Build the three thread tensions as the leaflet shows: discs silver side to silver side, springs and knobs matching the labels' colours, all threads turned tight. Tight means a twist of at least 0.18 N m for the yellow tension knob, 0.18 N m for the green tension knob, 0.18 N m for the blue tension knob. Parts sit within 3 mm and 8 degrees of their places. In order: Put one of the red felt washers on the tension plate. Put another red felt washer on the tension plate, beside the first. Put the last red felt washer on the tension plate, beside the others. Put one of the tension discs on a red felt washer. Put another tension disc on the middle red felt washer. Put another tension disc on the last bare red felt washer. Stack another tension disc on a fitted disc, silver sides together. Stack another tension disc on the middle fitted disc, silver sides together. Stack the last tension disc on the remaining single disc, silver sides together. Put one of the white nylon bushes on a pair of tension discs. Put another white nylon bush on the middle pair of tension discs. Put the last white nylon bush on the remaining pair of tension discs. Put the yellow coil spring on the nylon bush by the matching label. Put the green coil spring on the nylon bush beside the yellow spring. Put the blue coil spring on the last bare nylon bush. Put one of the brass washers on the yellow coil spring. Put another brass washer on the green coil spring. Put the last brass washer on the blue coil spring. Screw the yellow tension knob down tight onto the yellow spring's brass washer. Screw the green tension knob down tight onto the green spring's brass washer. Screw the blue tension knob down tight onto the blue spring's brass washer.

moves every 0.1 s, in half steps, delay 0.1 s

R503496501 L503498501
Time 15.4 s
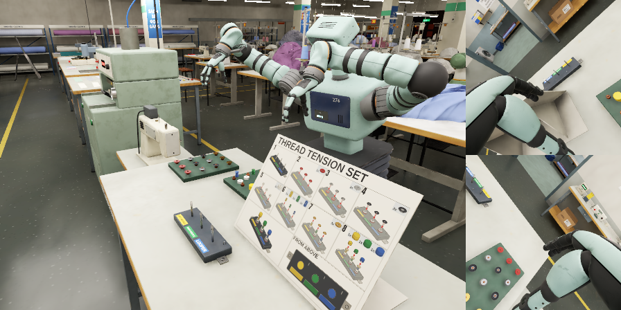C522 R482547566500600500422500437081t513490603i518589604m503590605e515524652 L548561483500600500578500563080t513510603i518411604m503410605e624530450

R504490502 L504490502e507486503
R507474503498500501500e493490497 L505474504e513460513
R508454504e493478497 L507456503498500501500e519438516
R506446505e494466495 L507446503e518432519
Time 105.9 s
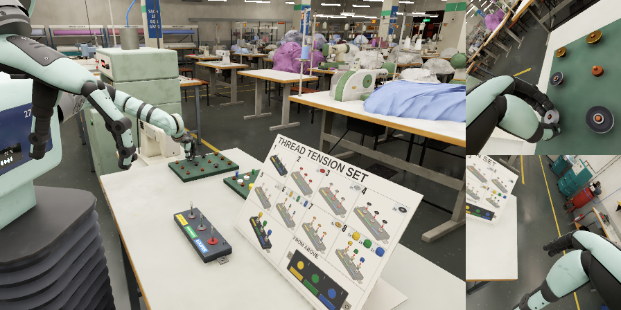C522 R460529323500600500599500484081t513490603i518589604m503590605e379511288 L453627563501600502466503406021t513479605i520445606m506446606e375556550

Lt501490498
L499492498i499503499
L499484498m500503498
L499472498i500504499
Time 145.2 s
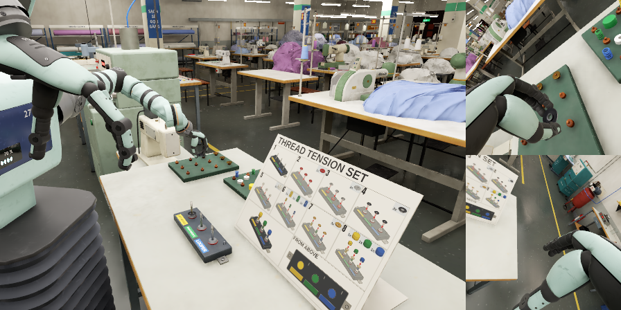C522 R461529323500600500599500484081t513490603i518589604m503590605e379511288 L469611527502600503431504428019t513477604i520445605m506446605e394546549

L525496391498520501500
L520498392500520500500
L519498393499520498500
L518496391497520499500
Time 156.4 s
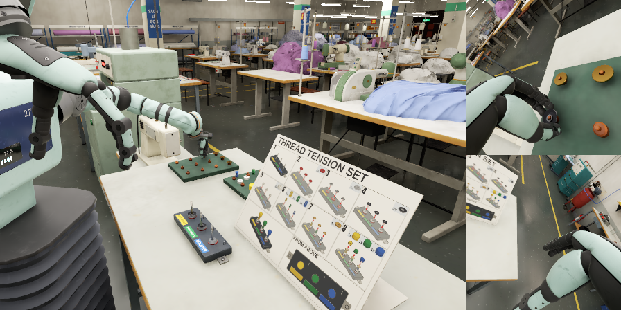C522 R461529323500600500599500484081t513490603i518589604m503590605e378510288 L467626570500600503479503402020t513478605i520446606m506445606e390559548

L497492499m500501498
L497484499t500491498i500504499m500503498
L498472497t500492498
L498460494
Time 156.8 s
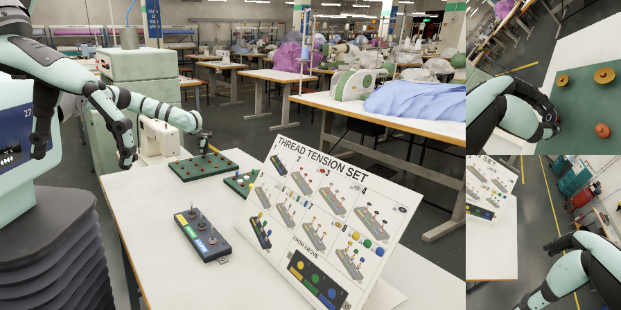C522 R461529323500600500599500484081t513490603i518589604m503590605e378510288 L467624570500600503479503402018t513476605i520446605m506444605e390557548

L500448476
L505440443498504501500
L507446415498512501500
L510464398500520500500
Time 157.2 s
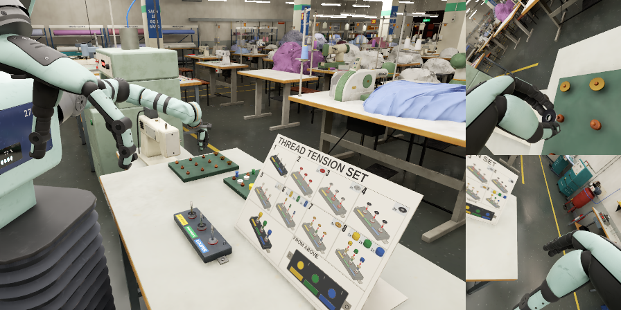C522 R460529323500600500599500484081t513490603i518589604m503590605e378510288 L468613559501600503475503403018t513476604i521446605m506444605e390549549

L511480393500526500500
L510492391498528501500
L512496390497528499500
L512498390497528499500
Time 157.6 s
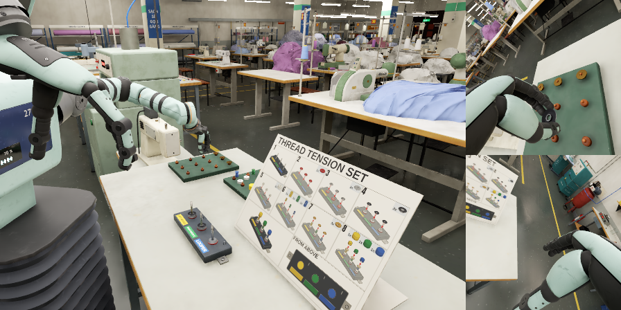C522 R461529323500600500599500484081t513490603i518589604m503590605e378510288 L471610535501600503456503410018t513476604i521446605m506444605e395552548

L511498388498528501500
L511496388498528501500
L512496390497528499500
L512498390499528498500
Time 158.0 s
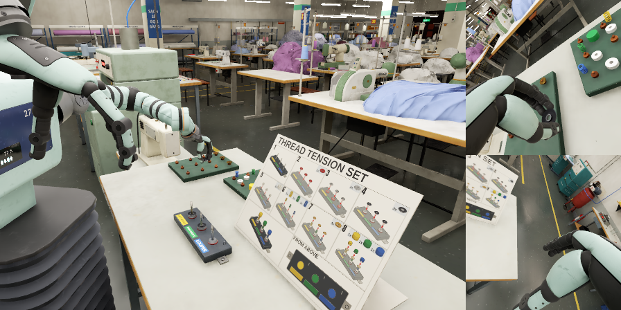C522 R461529323500600500599500484081t513490603i518589604m503590605e378510288 L474610511501600503438503421018t513476604i521446605m506444605e404561544

L512498390499528498500
L512496390497526499500
L510496391498526501500
L510496391500528500500
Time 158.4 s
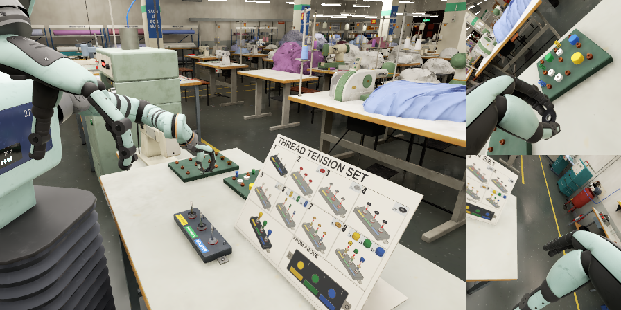C522 R461529323500600500599500484081t513490603i518589604m503590605e378510288 L477610487502600502424503435018t513476604i521446605m506444605e417572534

L511498393499528498500
L511498393497528499500t502493498i499504499m499504499
L509496392498528501500
L510496394498526501500
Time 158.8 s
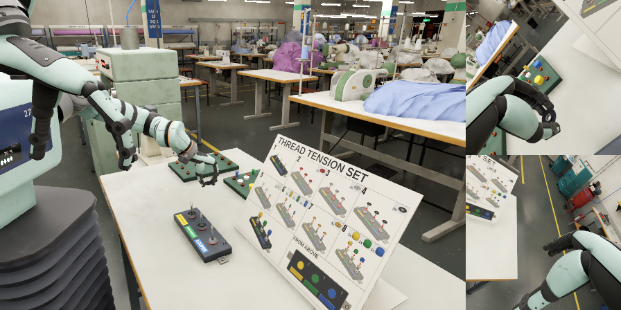C522 R461529323500600500599500484081t513490603i518589604m503590605e378510288 L480610463502600502412503453018t513476604i520446605m505444605e429580519

L511496393497526499500
L511496393499528498500
L510498394499526498500
L510500394497518499500
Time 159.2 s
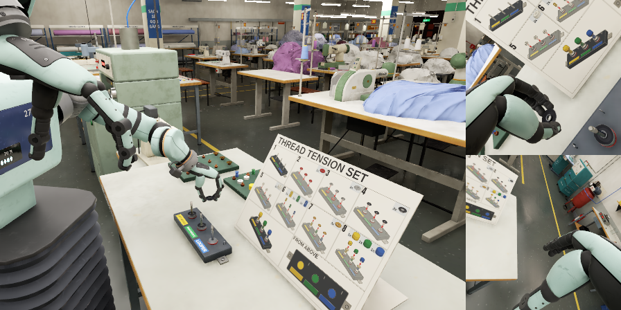C522 R461529323500600500599500484081t513490603i518589604m503590605e378510288 L483611439503600502404503472018t514476604i520446605m505444605e438583502

L509500404497510499500
L507500422t499493498
L504504446
L502508472
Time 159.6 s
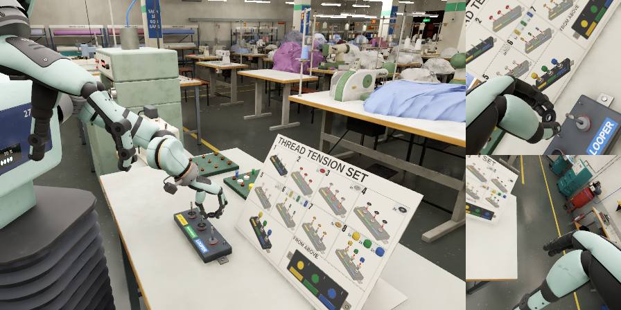C522 R461529322500600500599500484081t513490603i518589604m503590605e378510288 L485612421502600501403503476018t513476604i520446605m505444605e443585486

L499508488
hold
L499498503500502500500
hold
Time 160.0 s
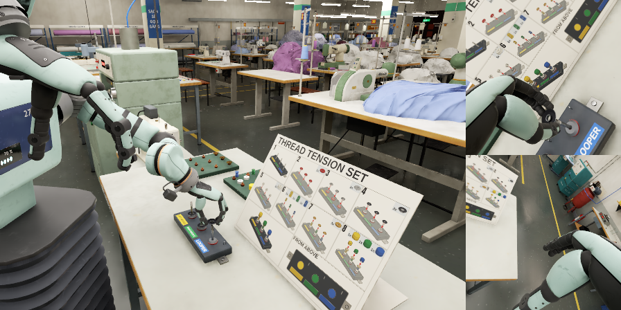C522 R460529323500600500599500484081t513490603i518589604m503590605e378510288 L485613419503600501403503477018t513476604i520446605m505444605e443585485

hold
L497502502497500495500
L496508501495500493500
L497508502497500495500
